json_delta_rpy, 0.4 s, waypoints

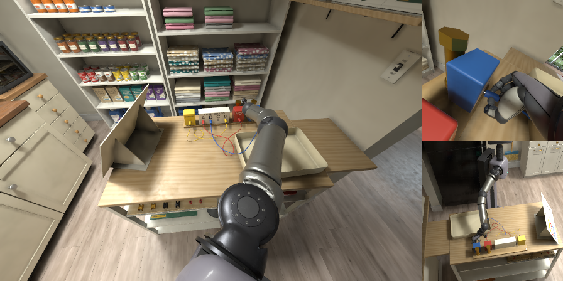R 207 -796 887, 25 -35 -90, -80 -60 1, 2, tips 11 28 89, 16 47 91, 5 38 52, -9 36 47. Base. Head -58 49. Camera 88 -67 1472, 35 -56 -75, -85 -52 0

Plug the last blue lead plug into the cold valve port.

{"arm": {"position": {"x": 6.3, "y": -1.2, "z": -2.4}, "rotation": {"roll": 0.4, "pitch": -0.5, "yaw": -0.1}, "grip": 0.00, "thumb": {"thumb_x": 7.0, "thumb_y": 18.4, "thumb_z": -10.0}, "index": {"index_x": 4.6, "index_y": -18.9, "index_z": -13.7}, "middle": {"middle_x": -0.1, "middle_y": -0.3, "middle_z": 0.5}, "ring": {"ring_x": 0.0, "ring_y": -1.2, "ring_z": 1.2}}, "base": {"forward": 0.0, "left": -0.1, "turn_left": 0.0}}
